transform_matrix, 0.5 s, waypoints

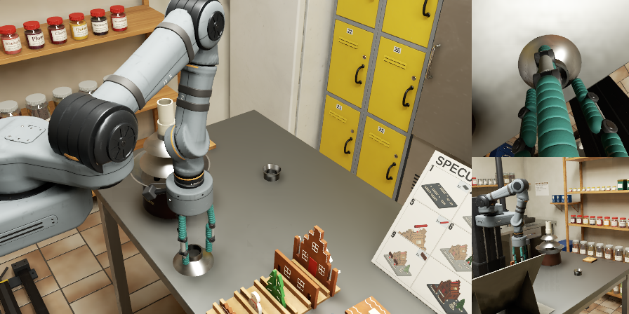R 371 -24 922, 0 0 -100, 7 -100 0, 59. Base. Camera -31 -774 1748, 47 68 -56, 82 -57 1
matrix: 0.997 0.072 -0.004 0.371 0.072 -0.997 -0.001 -0.024 -0.004 0.000 -1.000 0.922; gripper: 0.059
base: 0.000 0.000 0.000

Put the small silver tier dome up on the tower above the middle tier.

matrix: 0.997 0.072 -0.004 0.371 0.072 -0.997 -0.001 -0.024 -0.004 0.000 -1.000 0.917; gripper: 0.005
